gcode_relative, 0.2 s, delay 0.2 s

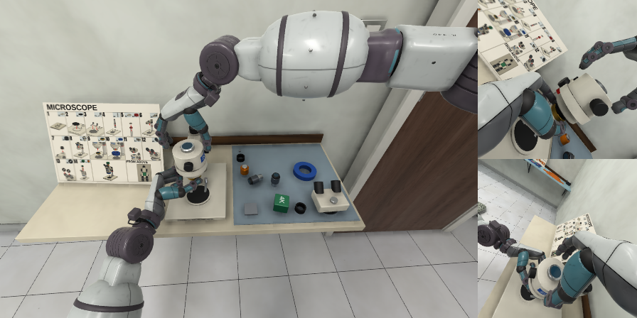R 691 120 993, 1 -1 -100, 24 97 0, 98, tips 21 -1 153, 34 117 154, 9 118 154. L 688 124 864, 52 -85 -5, -85 -52 -1, 25, tips 21 -26 153, 23 -87 155, 9 -56 79. Base. Head -3 43. Camera 232 -4 1352, 73 -4 -68, -5 -100 0

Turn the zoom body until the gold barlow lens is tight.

T1 G91 G1 X-1.0 Y0.0 Z-2.0 A-0.2 B0.5 C18.0 S98.4
T2 G91 G1 X0.0 Y0.0 Z0.0 A0.0 B0.0 C0.0 S9.9
